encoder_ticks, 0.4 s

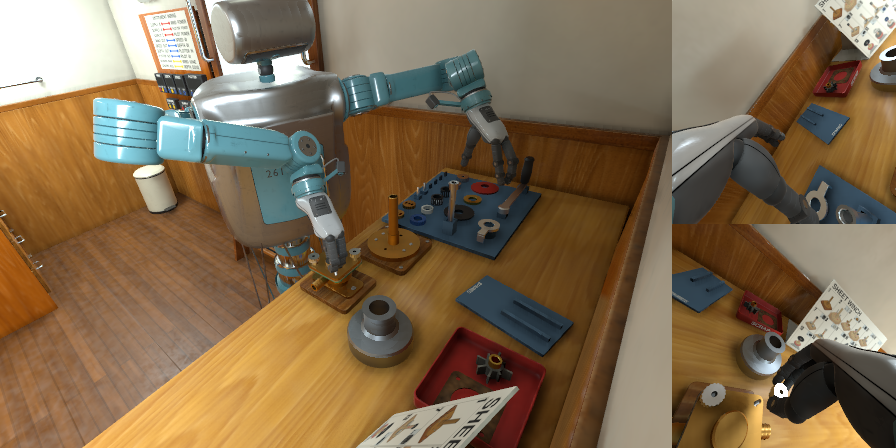R joints 118 16 -111 120 -117 81 -65, 450 -34 967, 0 -1 -100, 99 -10 1, 16, tips 15 29 124, 23 59 125, 6 62 125. L joints 121 86 -98 128 75 -73 45, 444 357 1052, 0 0 -100, -100 0 0, 96, tips 15 12 123, 24 -106 124, 6 -106 125. Torso joints 278. Base. Camera 959 -231 1397, -78 33 -54, 44 89 -9
3387,2226,784,3416,713,2975,1311,16,15,29,124,23,59,125,6,62,125,3428,3024,932,3506,2904,1217,2554,96,15,12,123,24,-106,124,6,-106,125,278,0,0,2048

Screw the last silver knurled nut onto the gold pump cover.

3380,2237,780,3445,681,2934,1267,2,16,44,120,22,53,123,5,53,122,3428,3024,932,3507,2903,1216,2555,96,15,12,123,24,-105,124,6,-106,125,278,0,0,2048
